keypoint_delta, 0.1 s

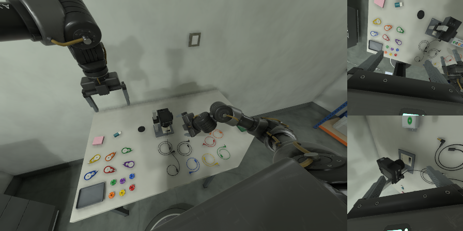R 52 560 462, -44 73 52, 41 68 -61, 110. L -246 319 371, 0 100 0, 92 0 39, 110. Camera 728, 0 72 70, 100 0 0

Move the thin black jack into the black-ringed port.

R457524489479515475569490555 L500500500
